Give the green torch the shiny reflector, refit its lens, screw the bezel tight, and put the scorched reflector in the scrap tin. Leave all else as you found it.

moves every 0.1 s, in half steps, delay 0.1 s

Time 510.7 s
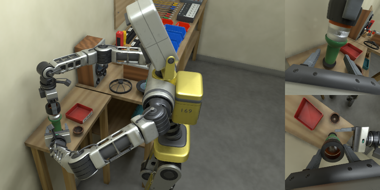C538 R397733511500600500545500410067e453683557 L398759509471524593596500529076e451705411

R500524500 L492504521
R500516500 L495504515
R500508500
hold
hold
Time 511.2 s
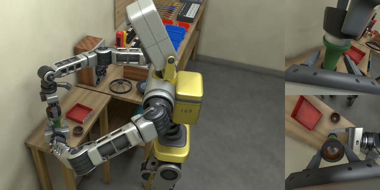C538 R397738511500600500545500410067e453685557 L397760515471524593596500530076e449707416

L500500500500500500460
L500500500500500500460
L500500500500500500460
L501500501500500500460
R500504500500508500500 L501500501500500500490
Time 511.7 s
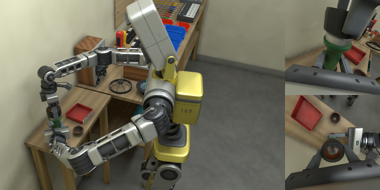C538 R397738511500600500545500410067e453685557 L396760515471524593595500530042e449707416

R500504500500546500500 L501500501500502500490
R499504499500580500500 L501500501500502500490
R499504499500562500500 L500500500500500500500
R500504500500526500500
hold
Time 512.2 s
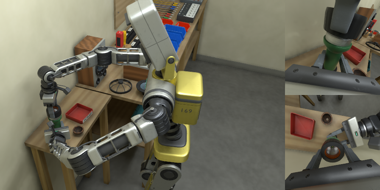C538 R397738511500600500505500400067e453685557 L396760515471524593596500530042e449707416

hold
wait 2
R499504499499546499500
R499504499499592499500
R500506500500612500500
R500506500500614500500
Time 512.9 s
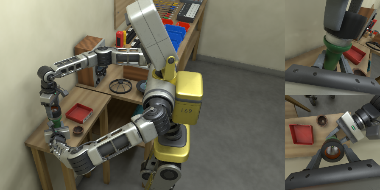C538 R397738511500600500472500404067e453686557 L396760515471524593596500530042e449707416

R500506500499614499500
R499506499499614499500
R499506499499614499500
R500506500499614499500
R500506500499614499500
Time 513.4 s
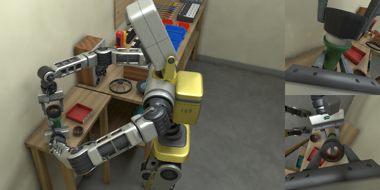C538 R397738511500600501403500476067e453686557 L396760515471524593596500530042e449707416

R499506499499614499500
R499506499500614500500
R500506500500614500500
R500506500497614500500
R499506499497614500500
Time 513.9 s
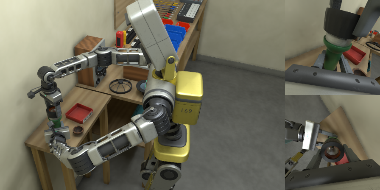C538 R397738511500600501430499572067e453686557 L396760515471524593596500530042e449707416

R499506499499614499500
R499506499500614500500
R499506499500614500500
R499506499497614500500
R499506499497614500500
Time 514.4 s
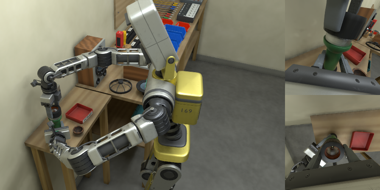C538 R397738511500600501527499596067e453686557 L396760515471524593596500530042e449707416

R499506499500614500500
R499506499500614500500
R497506500499606501511
R499506501499568501500
R500502500
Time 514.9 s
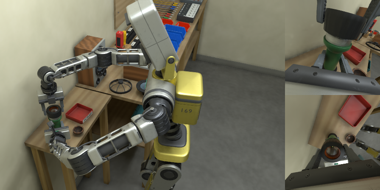C538 R397739511500600501596500527078e453687557 L397760515471524593596500530042e449707416

hold
R501498499500492500500
R500500500500454500500
R500500500500412500500
R500500500500392500500
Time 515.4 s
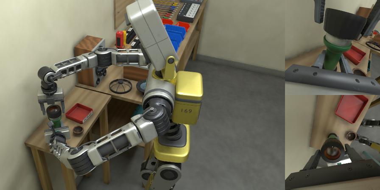C538 R397739511500600500596500529078e453687557 L397760515471524593596500530042e449707416

R500500500500388500500
R500500500500388500500
R500500500500388500500
R500500500500386500500
R500500500499386501500
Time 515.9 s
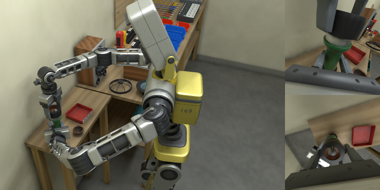C538 R397739511500600500525500597078e453687557 L397760515471524593596500530042e449707416

R500500500499388501500
R499500501500388500500
R499500499500388500500
R501500499500388500500
R500500500500388500500
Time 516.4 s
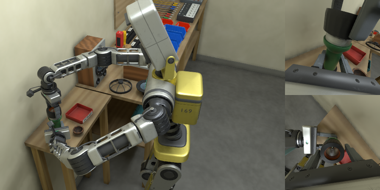C538 R397739511500600500428500570078e453686557 L397760515471524593596500530042e449707416

R499500501500388500500
R500500500499388501500
R500500500499388501500
R500500500500388500500
R500500500501386501500
